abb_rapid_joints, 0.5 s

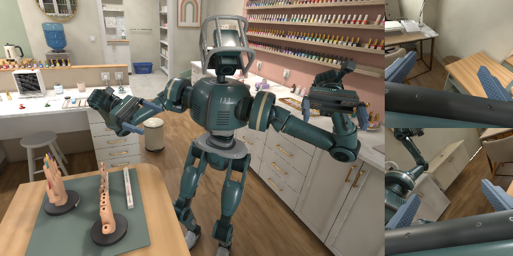R joints 56 34 -20 99 -57 82 -21, 433 -95 339, -14 97 -19, 95 8 -30, 110. L joints 18 75 46 131 -110 88 30, 378 423 444, 97 11 -23, 10 -99 -2, 110. Torso joints 383. Base. Camera 957 334 652, -79 -40 -46, -47 88 3
T_ROB_R: MoveAbsJ [55.6,33.9,-19.7,99.1,-57.4,82.4,-20.9], vmax, fine, tool0;
T_ROB_R: g_MoveTo 110.0;
T_ROB_L: MoveAbsJ [17.6,74.6,46.2,131.3,-110.3,88.0,30.0], vmax, fine, tool0;
T_ROB_L: g_MoveTo 110.0;
Set_torso [382.6];
Set_base [0.0,0.0,0.0];

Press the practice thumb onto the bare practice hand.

T_ROB_R: MoveAbsJ [57.4,42.2,-23.3,98.8,-65.2,86.4,-18.3], vmax, fine, tool0;
T_ROB_R: g_MoveTo 51.3;
Set_base [0.1,-0.1,0.0];
